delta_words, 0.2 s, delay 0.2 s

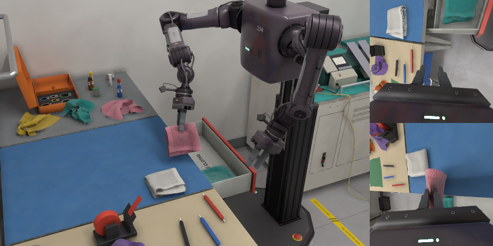R -23 822 1376, -10 86 -50, -37 43 82, 10. L 236 853 1178, -49 86 -13, 79 50 36, 32. Base. Camera 1744, 0 50 86, 100 1 0

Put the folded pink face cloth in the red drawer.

R right 66 down 5 away 33 ccw 1 tipright 1 close 5 L right 0 B500500500
